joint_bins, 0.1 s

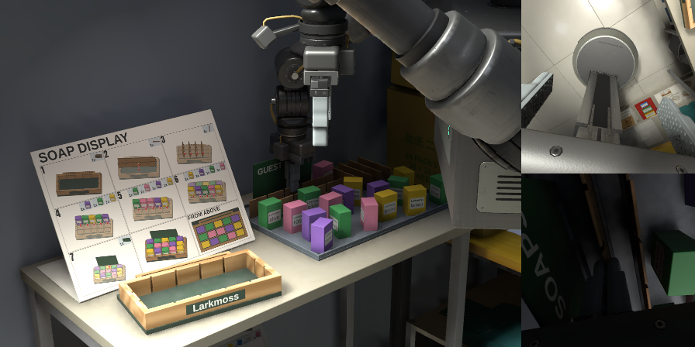R joints 86 70 -124 79 -52 5 55, 412 -624 54, 0 0 -100, -72 70 0, 2. L joints 129 10 -85 131 -70 35 -140, 313 51 428, 0 0 -100, 0 -100 0, 110. Torso joints 871. Base. Camera 259 1253 821, 11 -92 -36, -99 -11 -2

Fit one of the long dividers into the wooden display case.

134 131 130 132 120 127 128 1 128 128 128 128 128 128 128 255 128 128 128 128
